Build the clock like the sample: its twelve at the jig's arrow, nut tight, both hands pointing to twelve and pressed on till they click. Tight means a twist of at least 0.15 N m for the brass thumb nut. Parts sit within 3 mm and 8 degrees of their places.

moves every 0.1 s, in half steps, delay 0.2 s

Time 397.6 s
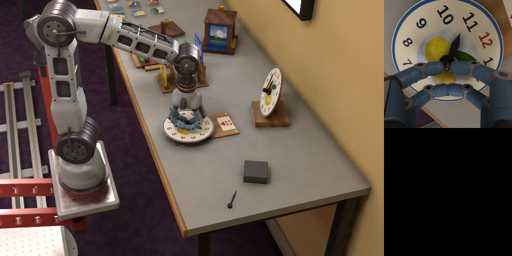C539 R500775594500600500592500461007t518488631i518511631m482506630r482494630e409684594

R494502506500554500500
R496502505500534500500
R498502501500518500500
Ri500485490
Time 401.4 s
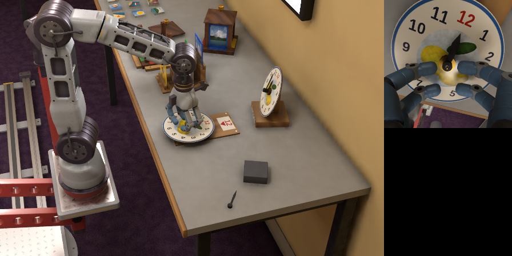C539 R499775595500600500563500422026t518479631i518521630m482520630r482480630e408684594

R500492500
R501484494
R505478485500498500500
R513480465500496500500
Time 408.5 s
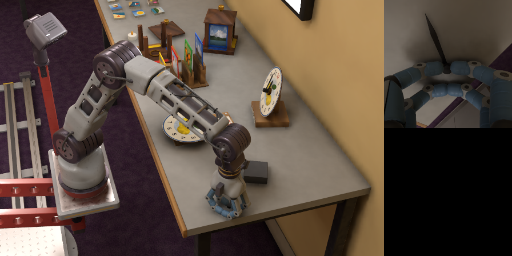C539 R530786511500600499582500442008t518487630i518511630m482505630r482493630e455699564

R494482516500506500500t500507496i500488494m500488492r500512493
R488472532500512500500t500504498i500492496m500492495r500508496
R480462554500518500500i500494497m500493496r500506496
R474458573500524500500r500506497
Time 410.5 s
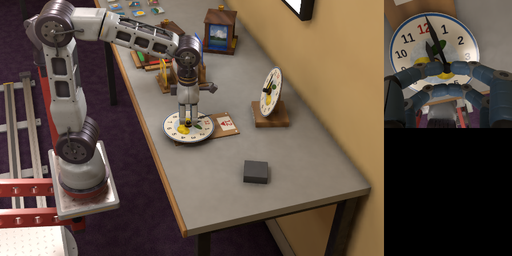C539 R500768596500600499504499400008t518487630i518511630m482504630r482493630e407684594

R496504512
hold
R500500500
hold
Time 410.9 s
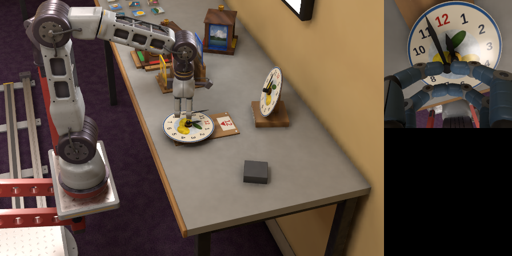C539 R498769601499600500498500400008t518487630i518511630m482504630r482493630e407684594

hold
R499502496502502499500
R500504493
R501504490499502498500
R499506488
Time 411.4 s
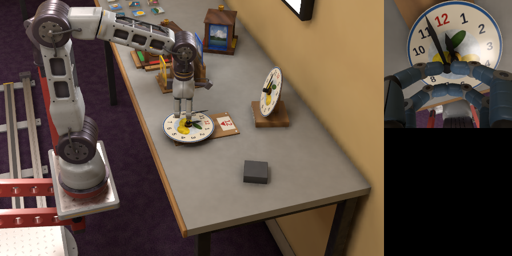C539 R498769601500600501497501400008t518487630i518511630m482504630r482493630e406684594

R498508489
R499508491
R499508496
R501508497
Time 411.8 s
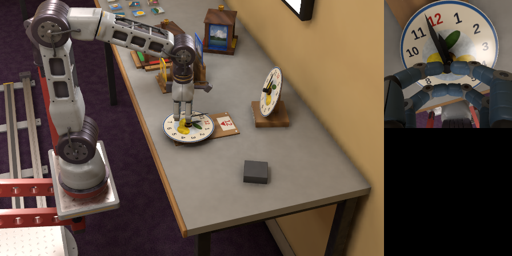C539 R498771599500600500496500400008t518487630i518511630m482504630r482493630e406684594

R501508497
R499508498
R500506500
R500504500
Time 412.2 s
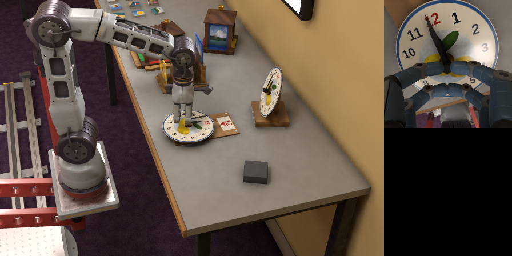C539 R498773598500600500496500400008t518487630i518511630m482504630r482493630e406684594

R500504500
R500504500
R500504500
R500504500
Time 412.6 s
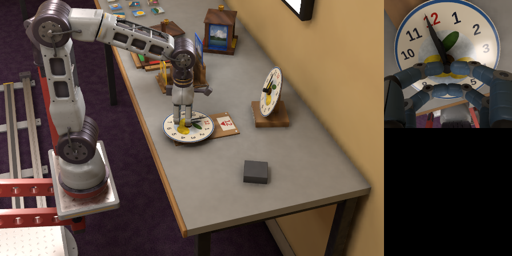C539 R498773598500600500496500400008t518487630i518511630m482504630r482493630e407684594

hold
hold
Rt500511494i500483489m500483488r500517489
R500504500t500517488i500475481m500476479r500525480
R500506500t500519487i500473478m500473476r500527477
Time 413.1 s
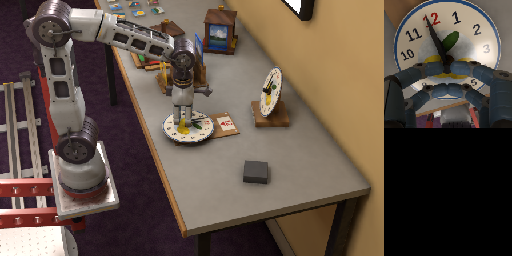C539 R498774598500600500496500400008t518487630i518511630m482504630r482493630e407684594

R500508500t500520486i500471477m500472475r500528476
R500508500m500473476r500527477
R500510500
R500512500
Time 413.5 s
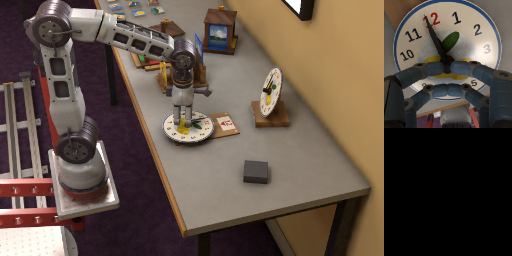C539 R498774598501600500496500400008t518488630i518512630m482504630r482494629e407684594

R500514500
R500516500
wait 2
R500512500
R500506500
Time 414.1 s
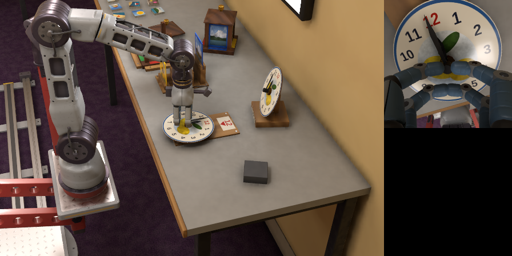C539 R498774598501600500496500400008t518488630i518512630m482504630r482494629e406684594

R500502500
R500502500
R500502500
hold
hold
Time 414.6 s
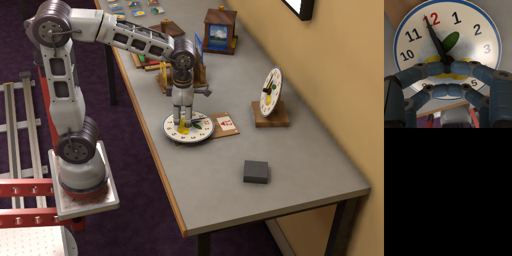C539 R498774598500600500496500400007t518488630i518511630m482504630r482494629e407684594

Rt500514491i500478486m500479485r500521486
Rt500504498i500493497m500493497r500507497
Rt500499500i500499500m500499500r500501500
Ri500501500m500500499r500500499
Rt500499500m500500499r500500499
Ri500501500m500500499r500500499
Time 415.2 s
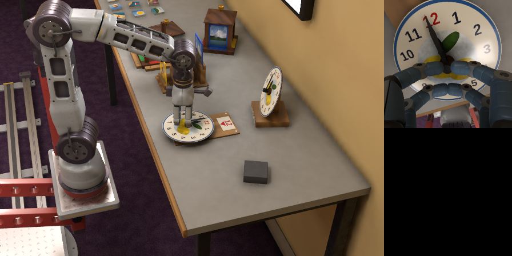C539 R498774598500600500496500400011t518486630i518513631m482505631r482492631e407684594

Rt500497499i500503499m500502499r500498499
Rt500493500i500507500m500508500r500492500
Rt500490500i500511500m500514500r500488500
Rt500493501i500508501m500514501r500489501
Rt500498500i500504500m500510500
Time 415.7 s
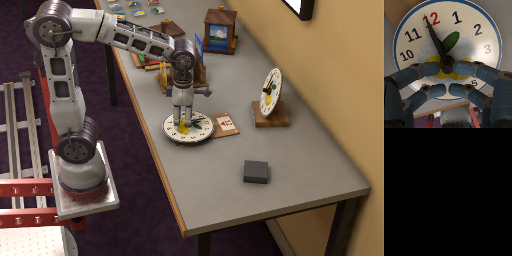C539 R498774598500600500496500400024t518479630i518519630m482512630r482485630e407684594

Rt500501500i500499500
Ri500499500r500498500
hold
R500498500
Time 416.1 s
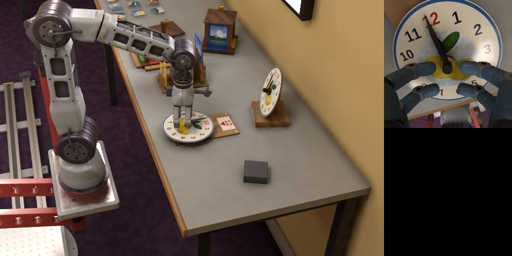C539 R498774598500600500496500400029t518478630i518522631m482522630r482479631e407684594

R500496500
R500490500
R499482498
R497472499
R494456499
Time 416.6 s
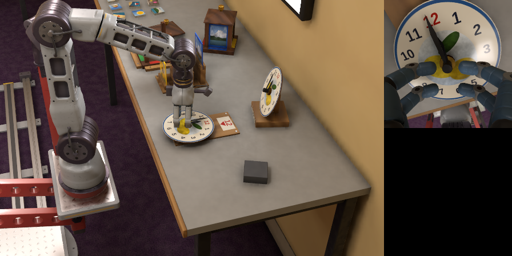C539 R498773598500600500496500400029t518478630i518522631m482522630r482478631e406684594

R489442498
R484426494
R481418493
R481422493
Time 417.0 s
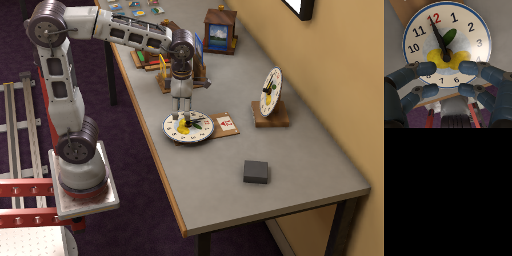C539 R496762597500600500496500400029t518478630i518522631m482522630r482478631e402685594

R482434495
R488452496
R493470497
R497488499500500500500
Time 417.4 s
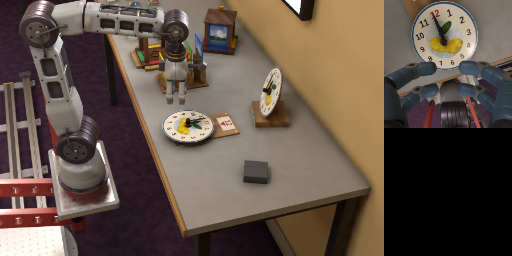C539 R493748596500600500496500400029t518478630i518522631m482522630r482478631e398685594

hold
hold
R500500500
hold
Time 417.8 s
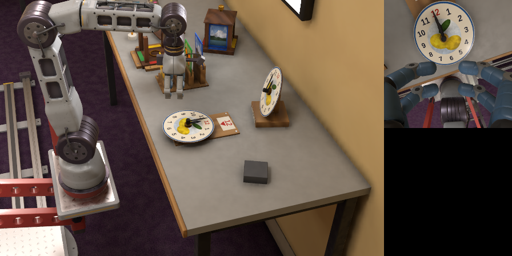C539 R492744596501600500496500400029t518478630i518522631m482522630r482478631e397685594

hold
hold
hold
hold
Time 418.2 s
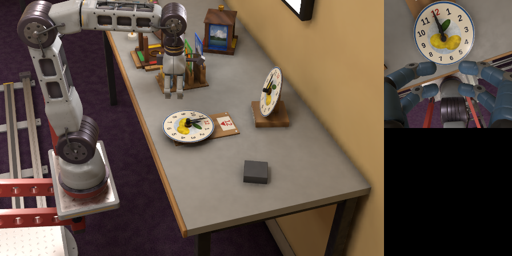C539 R492744596500600500496500400029t518478630i518522631m482522630r482478631e397685594

hold
hold
hold
hold
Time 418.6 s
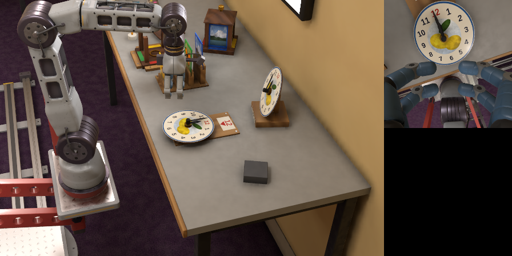C539 R492744596500600500496500400029t518478630i518522631m482522630r482478631e397685594

done
